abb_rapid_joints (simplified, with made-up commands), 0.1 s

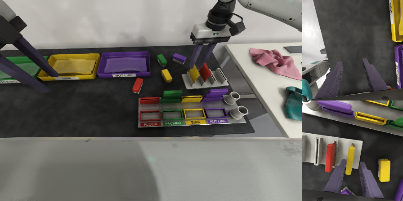R joints 95 37 -90 83 94 -93 39, 531 -213 120, 0 0 -100, -12 99 0, 34. L joints 106 70 -78 121 109 -110 -35, 347 311 222, 0 0 -100, 100 1 0, 50. Torso joints 362. Base. Head 0 60. Camera 137 0 464, 50 0 -87, 0 -100 0
T_ROB_R: MoveAbsJ [95.1,37.4,-90.2,82.8,93.8,-93.4,38.6], v10, fine, tool0;
T_ROB_R: g_MoveTo 34.0;
T_ROB_L: MoveAbsJ [105.7,70.4,-78.4,120.7,108.7,-109.6,-35.1], v10, fine, tool0;
T_ROB_L: g_MoveTo 49.7;
Set_torso [362.1];
Set_base [0.0,0.0,0.0];
Set_head [0.0,59.9];

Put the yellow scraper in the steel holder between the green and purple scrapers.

T_ROB_R: MoveAbsJ [95.0,37.7,-90.2,82.9,93.7,-93.3,38.3], v20, fine, tool0;
T_ROB_R: g_MoveTo 34.5;
